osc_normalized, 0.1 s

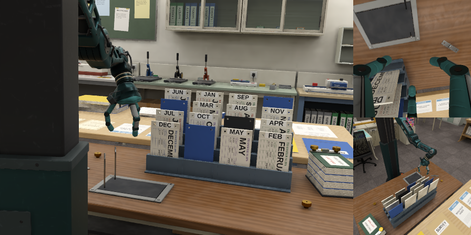R 567 -94 178, 12 -1 -99, 81 58 10, 93, tips 0 -59 153, 45 26 153, -46 26 153. Base. Camera -667 -265 461, 98 0 -19, 1 -100 4

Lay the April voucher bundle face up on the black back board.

[-0.017, -0.133, 0.068, -0.029, 0.013, 0.147, -0.01, 0.000, 0.016, 0.000, -0.019, -0.011, 0.000, 0.017, -0.010, 0.000, 0.000, 0.000, 0.000]
